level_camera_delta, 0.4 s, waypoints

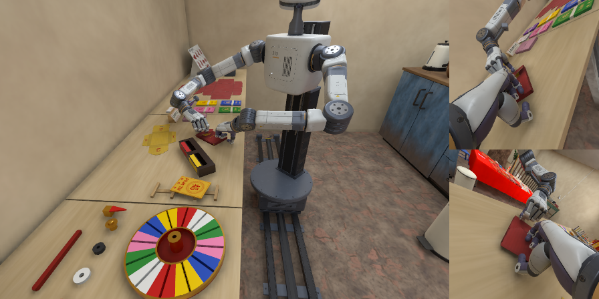R -128 513 962, 24 94 -23, 68 -33 -66, 19, tips 17 23 106, 17 70 107, 6 44 74, -10 40 66, -21 39 59. L -17 519 891, -19 97 18, 68 26 -69, 11, tips 17 -28 106, 17 -66 108, 6 -43 74, -10 -40 66, -22 -39 60. Base. Camera 525, -2 54 84, 100 4 0

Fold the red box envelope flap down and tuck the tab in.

R498510502499500498499t500500500m500500500r500500500l500500500 L500507500499500499501t500500500i499499502m500500500r500500499l500500500 B500500500
